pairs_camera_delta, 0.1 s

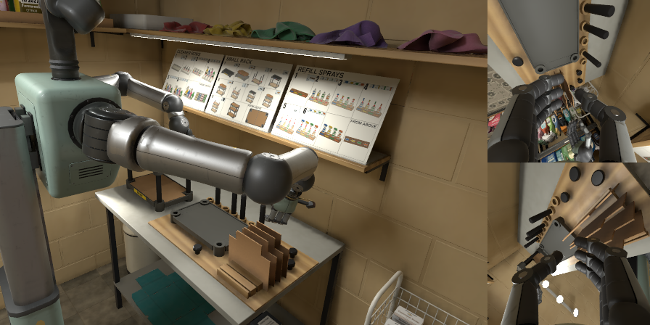R 106 174 1130, -26 54 80, -11 81 -58, 18, tips 0 -19 145, 23 17 146, 0 17 146, -23 17 146. L -136 53 1307, 47 83 30, 77 -55 32, 18, tips 0 19 144, 23 -16 147, 0 -17 146, -23 -17 146. Base. Camera 1619, 6 -93 -37

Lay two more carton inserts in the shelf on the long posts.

R: position x=+2 y=+2 z=-3 rotation rx=+0.1 ry=+0.1 rz=+0.1 grip=-1 thumb thumb_x=+0 thumb_y=-1 thumb_z=+0 index index_x=+0 index_y=+0 index_z=+0 middle middle_x=+0 middle_y=+0 middle_z=+0 ring ring_x=+0 ring_y=+0 ring_z=+0 | L: position x=+2 y=+1 z=-4 rotation rx=+0.2 ry=+0.1 rz=+0.1 thumb thumb_x=+0 thumb_y=+0 thumb_z=+0 index index_x=+0 index_y=+0 index_z=+0 middle middle_x=+0 middle_y=+0 middle_z=+0 ring ring_x=+0 ring_y=+0 ring_z=+0 | base forward=+0 left=+0 turn_left=+0.0
